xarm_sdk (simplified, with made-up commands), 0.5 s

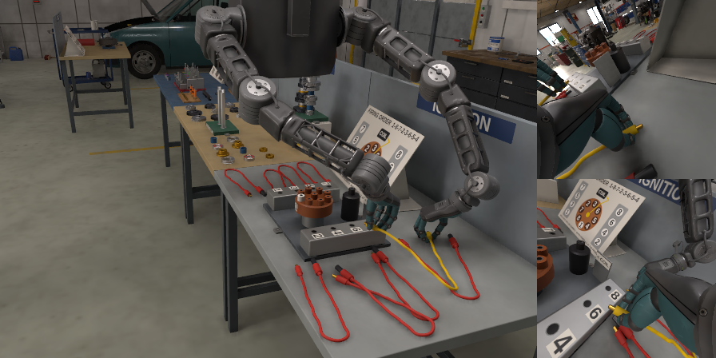R 501 85 901, -15 -6 -99, -33 94 -1, 10, tips 15 31 125, 21 55 126, 4 56 126, -14 51 122. L 476 300 815, -13 7 -99, 51 86 0, 10, tips 15 -34 124, 22 -59 126, 4 -60 124, -12 -55 121. Base. Camera 1448 -568 1500, -87 31 -39, 33 94 2
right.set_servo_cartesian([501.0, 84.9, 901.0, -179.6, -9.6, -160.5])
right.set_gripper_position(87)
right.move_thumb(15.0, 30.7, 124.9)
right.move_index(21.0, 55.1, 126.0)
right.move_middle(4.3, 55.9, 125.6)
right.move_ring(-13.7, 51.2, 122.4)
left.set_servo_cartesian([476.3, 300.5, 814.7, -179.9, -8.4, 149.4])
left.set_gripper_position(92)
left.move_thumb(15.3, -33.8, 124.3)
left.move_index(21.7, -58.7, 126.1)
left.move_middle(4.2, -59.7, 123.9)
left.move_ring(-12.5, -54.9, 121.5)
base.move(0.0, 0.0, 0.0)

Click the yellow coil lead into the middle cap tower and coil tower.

right.set_servo_cartesian([500.8, 84.9, 900.9, -179.6, -9.6, -160.6])
right.set_gripper_position(0)
right.move_thumb(16.2, 50.5, 118.6)
right.move_index(20.1, 43.2, 121.2)
right.move_middle(4.6, 49.8, 122.9)
right.move_ring(-12.3, 48.9, 121.7)
left.set_servo_cartesian([474.6, 301.9, 818.8, -180.2, -8.8, 149.6])
left.set_gripper_position(0)
left.move_thumb(17.0, -50.9, 119.3)
left.move_index(20.8, -46.7, 122.1)
left.move_middle(4.1, -57.2, 123.5)
left.move_ring(-12.4, -54.2, 121.4)
